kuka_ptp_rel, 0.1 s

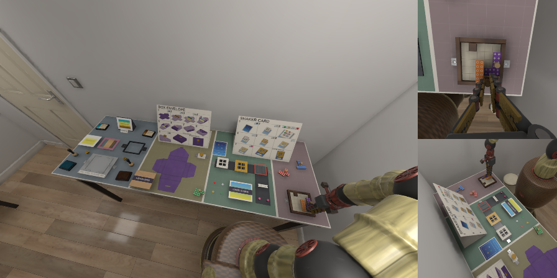R joints 49 3 51 99 1 26 126, 325 -335 61, 1 0 -100, 8 -100 0, 11. Torso joints 300. Base. Camera 49 200 926, 61 11 -78, 18 -98 0

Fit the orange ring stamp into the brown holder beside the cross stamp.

PTP_REL {A1 0.02, A2 0.11, A3 0.08, A4 -0.05, A5 0.01, A6 -0.14, A7 -0.03}
GRIP(0.0)
